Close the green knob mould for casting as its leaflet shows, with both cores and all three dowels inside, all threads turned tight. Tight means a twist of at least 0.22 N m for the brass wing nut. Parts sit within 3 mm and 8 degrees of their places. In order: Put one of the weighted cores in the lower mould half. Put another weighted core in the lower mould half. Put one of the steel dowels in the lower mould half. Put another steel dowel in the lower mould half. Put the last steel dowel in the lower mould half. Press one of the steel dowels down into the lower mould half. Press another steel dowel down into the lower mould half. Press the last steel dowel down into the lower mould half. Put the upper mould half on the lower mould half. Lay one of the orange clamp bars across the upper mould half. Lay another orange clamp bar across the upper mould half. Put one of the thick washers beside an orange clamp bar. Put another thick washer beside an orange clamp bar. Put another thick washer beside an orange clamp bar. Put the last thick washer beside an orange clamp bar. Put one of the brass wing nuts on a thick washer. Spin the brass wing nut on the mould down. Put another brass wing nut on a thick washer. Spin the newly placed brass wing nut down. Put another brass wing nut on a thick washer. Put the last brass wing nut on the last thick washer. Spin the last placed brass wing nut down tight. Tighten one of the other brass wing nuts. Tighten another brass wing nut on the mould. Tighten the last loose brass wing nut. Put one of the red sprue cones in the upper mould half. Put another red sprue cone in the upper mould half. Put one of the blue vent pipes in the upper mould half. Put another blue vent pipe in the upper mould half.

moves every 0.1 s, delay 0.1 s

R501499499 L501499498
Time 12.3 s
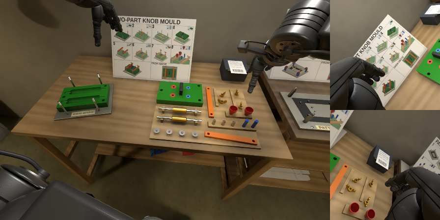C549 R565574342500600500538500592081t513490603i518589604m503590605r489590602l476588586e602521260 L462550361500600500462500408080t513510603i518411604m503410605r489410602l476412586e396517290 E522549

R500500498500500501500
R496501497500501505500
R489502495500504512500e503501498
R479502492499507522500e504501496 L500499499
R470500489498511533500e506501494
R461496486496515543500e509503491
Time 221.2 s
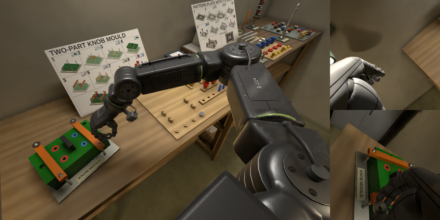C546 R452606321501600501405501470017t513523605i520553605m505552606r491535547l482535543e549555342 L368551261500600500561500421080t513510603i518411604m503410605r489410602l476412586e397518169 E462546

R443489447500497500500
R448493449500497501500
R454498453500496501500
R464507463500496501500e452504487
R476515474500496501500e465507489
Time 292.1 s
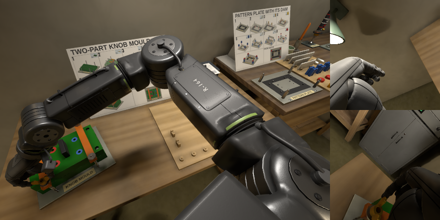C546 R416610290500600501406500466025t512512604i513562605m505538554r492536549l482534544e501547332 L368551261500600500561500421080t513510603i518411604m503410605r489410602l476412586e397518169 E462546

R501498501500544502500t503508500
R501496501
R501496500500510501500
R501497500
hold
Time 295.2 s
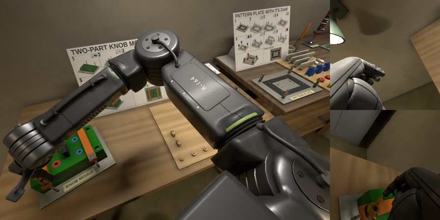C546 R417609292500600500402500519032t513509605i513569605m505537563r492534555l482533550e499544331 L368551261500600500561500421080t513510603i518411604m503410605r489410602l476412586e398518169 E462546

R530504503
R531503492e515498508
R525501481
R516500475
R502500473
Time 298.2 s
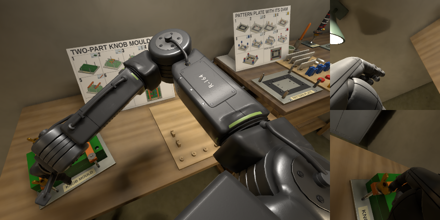C546 R428611290500600500402500519035t512509605i511576605m505537563r492534555l482533550e505545334 L368551261500600500561500421080t513510603i518411604m503410605r489410602l476412586e398518169 E462546

R475500489i502496500e478500487
R473500502i502498500
R481501517i502502501
R492500526i501504501
R508500527i500504500
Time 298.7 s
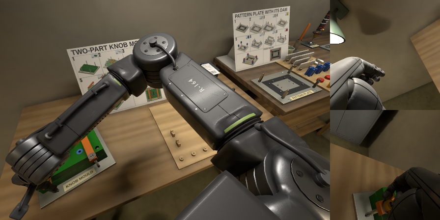C546 R420612286500600500402500519029t512509605i513565605m505537563r492534555l482533550e498546331 L368551261500600500561500421080t513510603i518411604m503410605r489410602l476412586e398518170 E462546

R520500521i499505500
R527500508
R528499494e514497507
R520499480e501496500
R509499473i499495500
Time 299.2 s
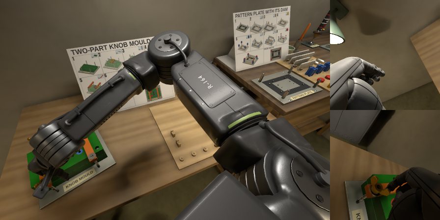C546 R425612293500600500402500519034t512509605i514574605m505537563r492534555l482533550e506546334 L368551261500600500561500421080t513510603i518411604m503410605r489410602l476412586e398518169 E462546

R494500473i500493500
R482500477i503493500
R474500491
R474500505
R483500520
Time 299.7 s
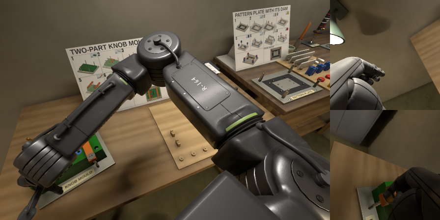C546 R423611284500600500402500519030t512509605i512565605m505537563r492534555l482533550e499546331 L368550261500600500561500421080t513510603i518411604m503410605r489410602l476412586e397518169 E462546

R495500528i500504501
R511500527i500505501e520497512
R522500519i499505500e522496512
R528500504
R527500492
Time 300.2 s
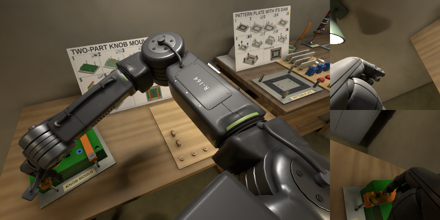C546 R422612293500600500402500519032t512509605i514571606m505537563r492534555l482533550e503546333 L368551261500600500561500421080t513510603i518411604m503410605r489410602l476412586e398518169 E462546

R518499489
R508499491i500494500
Ri500493501
Ri501491501
R501499498
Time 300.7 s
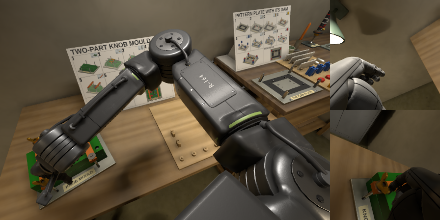C546 R428612290500600500402500519035t512509605i511575605m505537563r492534555l482533550e506546334 L368551261500600500561500421080t513510603i518411604m503410605r489410602l476412586e398518169 E462546

Ri502490500
Ri503490500
hold
Ri503491500
Ri502491500
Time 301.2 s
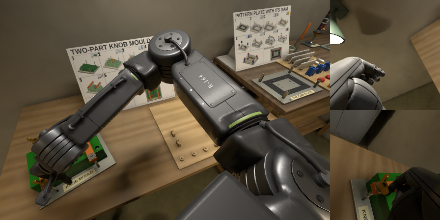C546 R428612290500600500402500519033t512509605i512571605m505537563r492534555l482533550e506546334 L368551261500600500561500421080t513510603i518411604m503410605r489410602l476412586e398518169 E462546

hold
hold
Ri502491500
Ri501493500
R502498499t500505500
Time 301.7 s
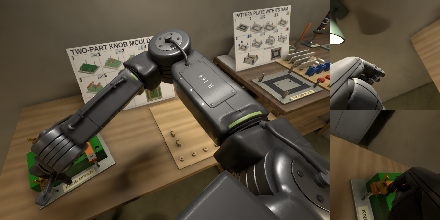C546 R428612290500600500402500519032t512509605i512570605m505537563r492534555l482533550e506546334 L368551261500600500561500421080t513510603i518411604m503410605r489410602l476412586e398518169 E462546

R503497500500500500500t500509500i500495500
R503492501t500504500
R502486500t500504500i500495500
R507476506t500503500i501495500
R514467514500501500500t500500499i501498500e522477505
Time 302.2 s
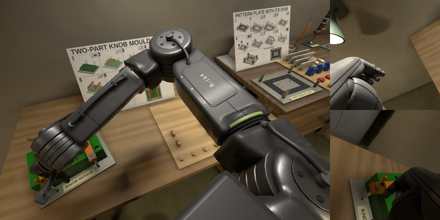C546 R428610291500600500402500519024t513515605i512567605m505537563r492534555l482533550e506544334 L368551261500600500561500421080t513510603i518411604m503410605r489410602l476412586e398518169 E462546

R528468529500503500500t500506499i501494499m500500499r500500499l500500499e541479512
R542476544500504500500t501508499i501491499m500500497r500500497l500500498e561485517
R553488555500504500500t500501500i500498500m500499500r500500501l501500500e576495518
R558495561500504500500m500500501l500500501e582502513
R560499561500504500500r500500502l500500501e586506507
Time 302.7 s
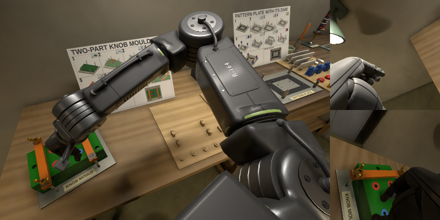C546 R440599304500600500403500523012t513522604i513557605m505537561r492534554l482533549e525538339 L368551261500600500561500421080t513510603i518411604m503410605r489410602l476412586e398518169 E462546

R560499561500504499500e583508499
R562499559500504499500
R564499557500504499500
R566500555500504499500
R568500553501504499500
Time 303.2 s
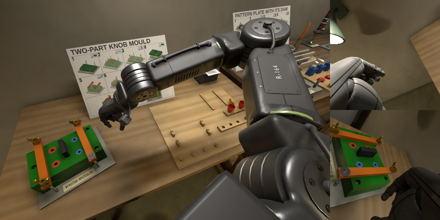C546 R462599326500600500404500528017t513519604i513560605m505537562r492534556l482533550e560542339 L368551261500600500561500421080t513510603i518411604m503410605r489410602l476412586e397518169 E462546

R569500552501504499500
R569500551500504499500
R570500549500504499500
R572500548500504500500
R574500545500504499500
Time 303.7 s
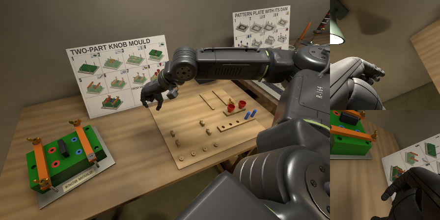C546 R492598350500600500406500534017t513519604i513560605m505537562r492534556l482533550e587552325 L368551261500600500561500421080t513510603i518411604m503410605r489410602l476412586e397518169 E462546

R576500542500504499500
R577499540500504499500e525518469
R577499539501504499500e520518473
R578499537501504499500e516518476
R579500534500504499500
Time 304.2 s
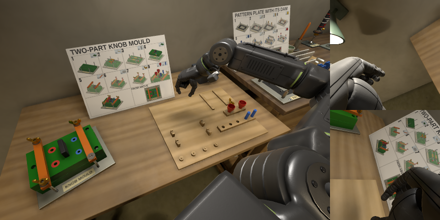C546 R523598368499600500408499539017t513519604i513560605m505537562r492534556l482533550e601560311 L367550261500600500561500421080t513510603i518411604m503410605r489410602l476412586e397518169 E462546

R580500531500504499500
R581500528500504499500
R582499526500504499500
R582500525500504499500
R578510523500504499500
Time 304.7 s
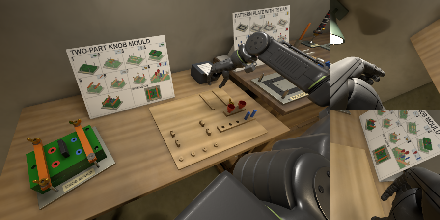C546 R556598381499600500410499544017t513519604i513560605m505537562r492534556l482533550e605564305 L367551261500600500561500421080t513510603i518411604m503410605r489410602l476412586e397518169 E462546

R570524520501504499500
R551541514
R529553508501502498500
R512554502
R503547500
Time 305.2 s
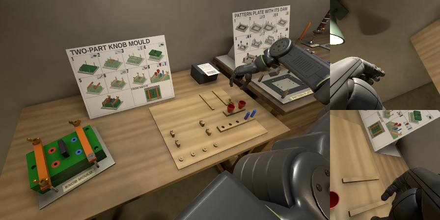C546 R582609388499600500412499548017t513519604i513560605m505537562r492534556l482533550e604564306 L367551261500600500561500421080t513510603i518411604m503410605r489410602l476412586e397518169 E462546

R501531499
hold
hold
hold
hold
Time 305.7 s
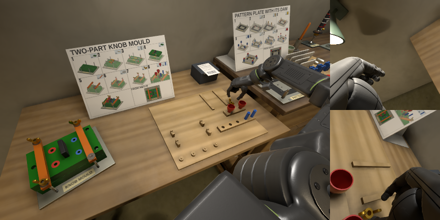C546 R583623389500600500412500548017t513519604i513560605m505537562r492534556l482533550e603564308 L367551261500600500561500421080t513510603i518411604m503410605r489410602l476412586e397518169 E462546

hold
hold
R499499498
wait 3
R499507499t500504500i499497500
R499515500i499496500
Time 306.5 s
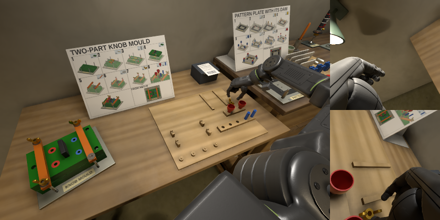C546 R582623388500600500412500548017t513519604i513560605m505537562r492534556l482533550e603564307 L367551261500600500561500421080t513510603i518411604m503410605r489410602l476412586e397518169 E462546

R499521500t500501500i500499500
R499520500t500505499i501494499m500500499r500500499l500500499
R500515499t500501500i500498500m500499500r500500499l501500500
R500510499t500502500i500497500e497495506
R500505499t500505499i500494499m500500498r500500498l500500499
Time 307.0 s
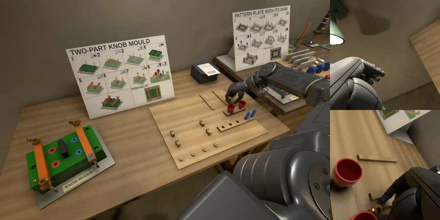C546 R582630389500600500412500548009t513524604i513555605m505536562r492534555l482533550e601563310 L367551261500600500561500421080t513510603i518411604m503410605r489410602l476412586e397518169 E462546

Rt500500501i500499500m500501500r500500501l500500501
Ri500502500r500500501l500500501
Rt500498501l500500501
Rt500499500m500500501
hold
Rt500507500i500497501
Rt500506500
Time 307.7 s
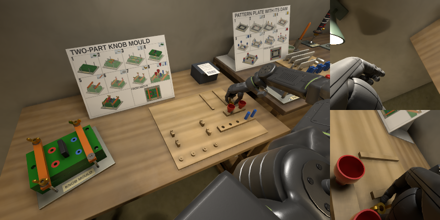C546 R582631389500600500412500548010t513523605i513555605m505537562r492534555l482533550e601562311 L367551261500600500561500421080t513510603i518411604m503410605r489410602l476412586e397518169 E462546

Rt500506500i500495500
Rt500503499i500496499
R499491499t501508497i501492497m500500499r500500499l500500499
R498477498t501509497i502491497m500500497r500500497l501500498
R487465494t501510497
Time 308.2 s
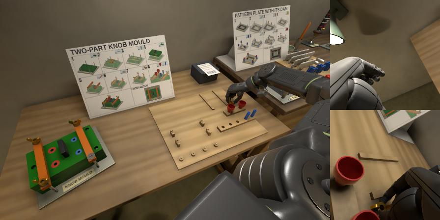C546 R582630389500600500412500548005t513527605i513552605m505537562r492534555l482533550e601562310 L367551261500600500561500421080t513510603i518411604m503410605r489410602l476412586e397518169 E462546

R468460487m500500497l501500498
R447465481500499500500t500509498m500500497r500500498l500500498
R433474476r500500498l500500498
R426483474
R424488471499499501500t501509497m500500497r500500498l500500498
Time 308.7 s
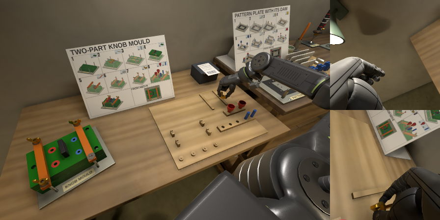C546 R567617384501600501412500548004t512528605i514552606m505537557r492534552l482533547e605562304 L367551261500600500561500421080t513510603i518411604m503410605r489410602l476412586e397518170 E462546

R423490469499498501500
R424491467
R424491465
R425491463500498501500r500501499l500501499
R426491462
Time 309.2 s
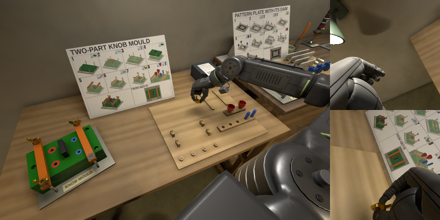C546 R533612371501600500411501546004t513528604i514552606m506537555r492534550l482533545e604559307 L367551261500600500561500421080t513510603i518411604m503410605r489410602l476412586e397518169 E462546

R427491461
R428491459499499501500
R430490457r499501499l500501500
R431491455499499501500e461493538
R432490455500499501500e454489539 Le500498500
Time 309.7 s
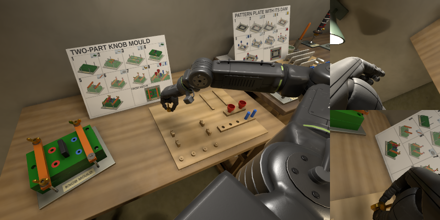C546 R502609354501600500410501545004t513528604i514552606m506537555r492535548l482534544e595557319 L367551261500600500561500421080t513510603i518411604m503410605r489410602l476412586e397518169 E462546

R433491454500498501500e447487539
R434490453
R435491451
R436490449500499501500
R437491447
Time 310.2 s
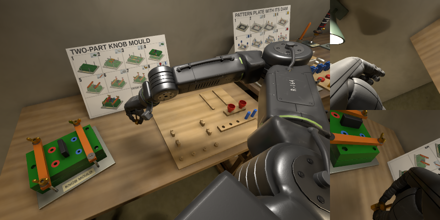C546 R474605335501600500410501543004t513528604i514552606m506537555r491535548l482535544e572552335 L368550261500600500561500421080t513510603i518411604m503410605r489410602l476412586e397517169 E462546

R438491447e416489517
R442494449500499501500e417486509
R447497453e423488502
R458506461500498500500e437497498
R470514472t502508498i500491498e456506498
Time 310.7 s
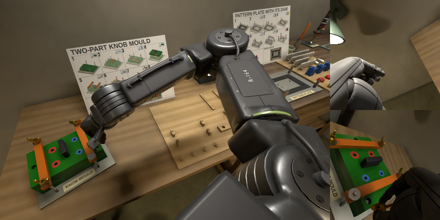C546 R449603315501600500409500542004t513528604i514552606m506537555r491535548l482535544e539547342 L368551261500600500561500421080t513510603i518411604m503410605r489410602l476412586e398518169 E462546

R483517484e472509497
R493512493
hold
Rt499506499i501493498
Rt499505499i501494498m500500501r500500501l501499501
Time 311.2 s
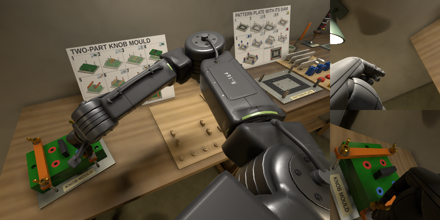C546 R442607309501600500409501541004t514528605i513552606m506537554r491535548l482535544e526549341 L368550261500600500561500421080t513510603i518411604m503410605r489410602l476412586e398517169 E462546

Rm500500502r500500502
hold
Rl500500501
R502500500
R503500501
hold
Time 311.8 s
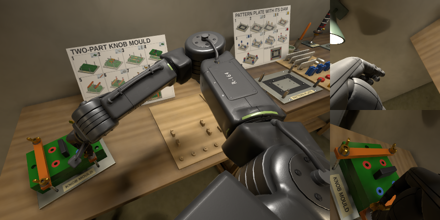C546 R443607309501600500409501541005t514527605i513552606m506537556r491535550l482534546e526549341 L368550261500600500561500421080t513510603i518411604m503410605r489410602l476412586e398518169 E462546

hold
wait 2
R501501500
R502502500499500500500
R502506500
R502508500t499506498m500500501r500499501
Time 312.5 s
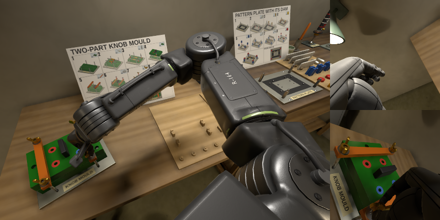C546 R443608309501600500409501541005t514527605i513552606m506537556r491535550l482534546e527549342 L368550261500600500561500421080t513510603i518411604m503410605r489410602l476412586e398518169 E462546

R502509499
R501507499500501501500
R501504499500507501500
R501502500500516500500e488500498
R501500499500533500500e470482492
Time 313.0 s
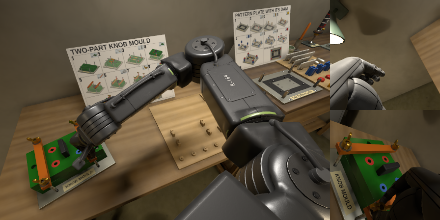C546 R443611309500600499409501542005t513527605i513552606m506537557r491534551l482534546e526551342 L368550261500600500561500421080t513510603i518411604m503410605r489410602l476412586e398518169 E462546

R501500499500548500500e451464482
R501500499500557500500e440447471
R501499500501556500500e440440461
R502497501501540500500e456452465
R502495501e476468476
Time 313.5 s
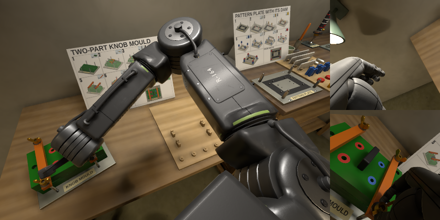C546 R443612309500600498451501587004t510528604i513553606m506537557r491534551l482534546e509538334 L368551261500600500561500421080t513510603i518411604m503410605r489410602l476412586e398518169 E462546

Rt504506499e491483488
R502497500500502500500
Rt503508498i501493498r500501499
Rt502509498i501492498m500500499
Rt502510497l500500499
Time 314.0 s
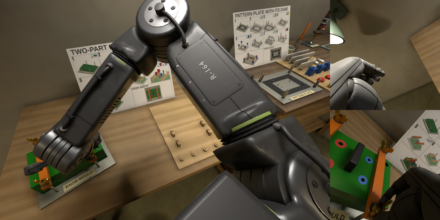C546 R443611309500600499469501595005t512527605i513552606m506537557r491535551l482534546e502529328 L368551261500600500561500421080t513510603i518411604m503410605r489410602l476412586e398518169 E462546

Rt503510497i501491497m500500498r500500498
R501498500t502505499i501495499m500500499r500500499
R501498501501499500500t500499500i501500500m500500501r500500501l500500501e499496497
Rt500499500i500501500r500500501e497492494
R501498500501500500500t500499500i499502500
Rt500498500i499503500e496490493
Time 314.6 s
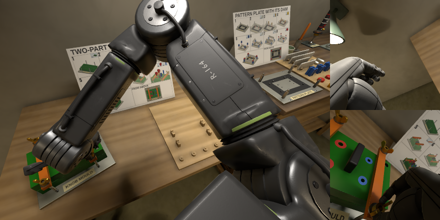C546 R443611310500600500468500595007t511525605i514553606m506537557r491535550l481534546e502528327 L368551261500600500561500421080t513510603i518411604m503410605r489410602l476412586e398518169 E462546

Rt501498500i500503500e496491493
Rt501491499i500508499m500500502r500500502l500500501e496490492
Rt502487499i500512499e497491493
R507499497m500501503r500500503l500500501
R517499491i500506500m500500504l500500501e503492497
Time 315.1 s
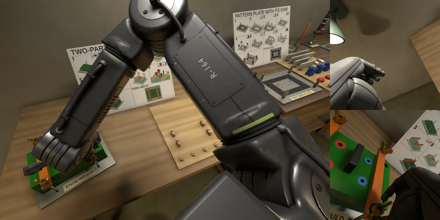C546 R443611310500600500469500595016t512520605i513559605m506537558r491535551l481534546e501524324 L368551261500600500561500421080t513510603i518411604m503410605r489410602l476412586e398518169 E462546

R524500484e502493497
R523500478r500500501l501500501e496491492
R512500474l501500501e487489483
R497500473i500496500e479490477
R484500479i500494500r500499501l500500501e478496479
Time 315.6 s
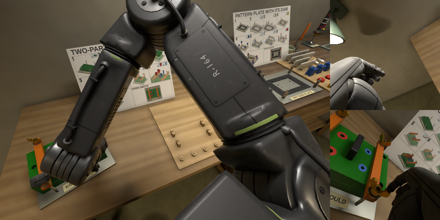C546 R449611303499600500469499595031t513511604i513572605m506537562r491535554l482534548e500520321 L368551261500600500561500421080t513510603i518411604m503410605r489410602l476412586e398518169 E462546

R475500490i500493500
R474500505i502493500
R479500518l500499501
R492500526i502499501
R507500528i501503501
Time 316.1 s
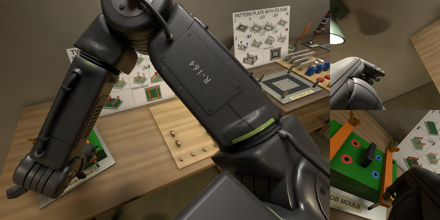C546 R442611300500600500469500595027t513511604i512563605m506537562r492534555l482534549e493520317 L368551261500600500561500421080t513510603i518411604m503410605r489410602l476412586e397518170 E462546

R521500520
R529500507i500505500l501500500e516493508
R528500492i499506500
R521499480
R507499474i498501500
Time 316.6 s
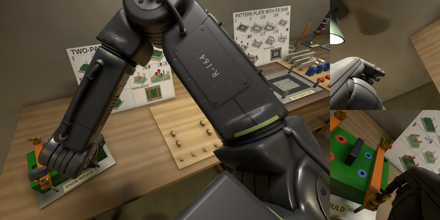C546 R448611307499600500469500595029t513511604i514568606m506537562r492534555l482533550e500518321 L368551261500600500561500421080t513510603i518411604m503410605r489410602l476412586e398518169 E462546

R493500473
R482500481i499495500
R474500493i501493500
R473500507i503493500e492505497
R480501520e502504504
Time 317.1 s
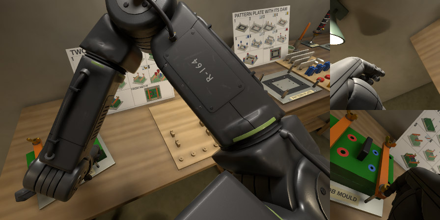C546 R445611299500600501469499595030t513511604i511570605m506537562r492534555l482533550e494520317 L368551261500600500561500421080t513510603i518411604m503410605r489410602l476412586e397518169 E462546

R495501527e511501510
R511500527e518498514
R523499518i500503500
R530499504i500504500
R526499489i499505500
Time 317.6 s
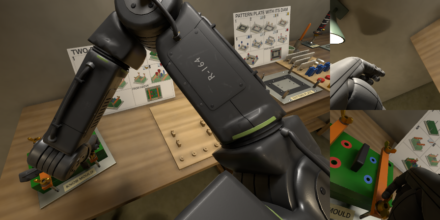C546 R444611307500600500469500595027t513511604i514564605m506537562r492534555l482533550e498520320 L368551261500600500561500421080t513510603i518411604m503410605r489410602l476412586e398517169 E462546

R518500477
R504500473
R490500474i499497500e480503485
R479500484i499494500e481504486
R473500497i501493500
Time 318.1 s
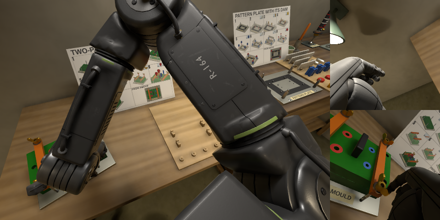C546 R449611300500600501469499595031t513511604i512573605m506537562r492534555l482533550e497519318 L368551261500600500561500421080t513510603i518411604m503410605r489410602l476412586e398518169 E462546

R474500511i502494500
R484500522
R499501527i502500501
R515500526i501503501
R525500515i500504501
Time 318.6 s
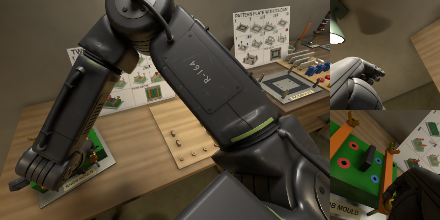C546 R441611304500600500469500595026t513511604i513563605m506537562r492534555l482533550e495521319 L368551261500600500561500421080t513510603i518411604m503410605r489410602l476412586e398517170 E462546

R529499501i500505500e513493505
R524500486i499505500e502494498
R515500475e491496491
R501500472i498499500e483501488
R487500476e479504486
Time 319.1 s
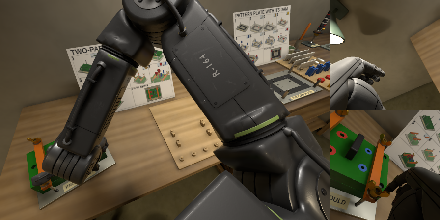C546 R449612304499600500469499595031t513511604i514572606m506537562r492534555l482533550e499518320 L368551261500600500561500421080t513510603i518411604m503410605r489410602l476412586e398518169 E462546

R478500487i500493500
R473500500i502492500
R476501514
R486500525i502497500
R502500528i502501500
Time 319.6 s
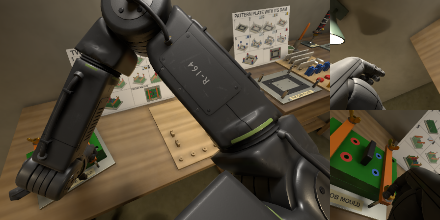C546 R442612300500600500469500595027t513511604i512564605m506537562r492534555l482533550e493521317 L368551261500600500561500421080t513510603i518411604m503410605r489410602l476412586e397518170 E462546

R518500524i501503500
R522500513i500505500e516495509
R517499504i499505500
R508499498i499505500
Ri498503500
